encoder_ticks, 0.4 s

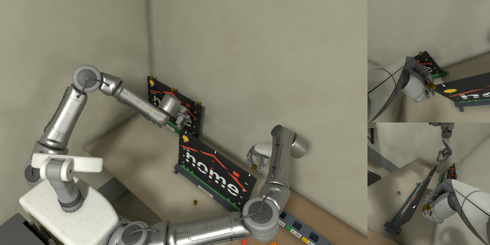R joints 94 75 -82 70 139 -83 -67, 670 -405 353, 0 1 -100, 13 99 1, 12, tips 16 37 135, 26 65 136, 7 64 135, -11 46 60. L joints 134 34 -124 103 92 -51 102, 688 6 355, -1 0 -100, -98 -20 1, 13, tips 16 -35 134, 26 -65 135, 7 -63 135, -11 -47 60. Torso joints 701. Base. Camera -131 -519 1270, 62 39 -68, 56 -83 4
3122,2896,1120,2840,3629,1106,1286,12,16,37,135,26,65,136,7,64,135,-11,46,60,3573,2436,638,3219,3092,1473,3213,13,16,-35,134,26,-65,135,7,-63,135,-11,-47,60,701,0,0,2048

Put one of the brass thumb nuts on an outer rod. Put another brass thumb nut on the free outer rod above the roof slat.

3122,2896,1120,2839,3630,1105,1285,0,16,54,129,24,53,131,6,58,132,-11,45,61,3575,2431,637,3218,3088,1471,3228,0,15,-50,129,24,-57,132,7,-56,132,-11,-47,60,701,0,0,2048
